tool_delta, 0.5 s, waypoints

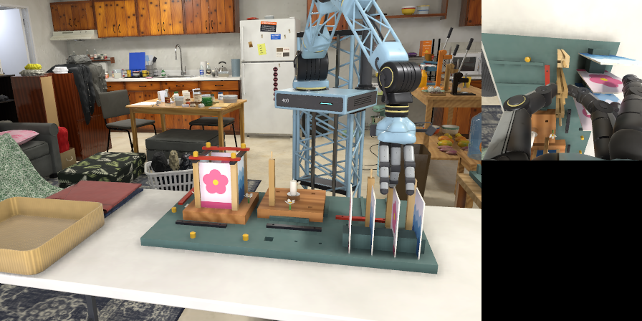R 408 369 1063, -1 100 -5, -23 -5 -97, 11, tips 0 -18 175, 30 113 166, 0 16 177, -30 110 169. Base. Camera 542, -1 27 96, 100 3 0

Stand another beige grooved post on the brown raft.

R500501475500500500489t500525488i500485510m500463479r500495503 B500500500
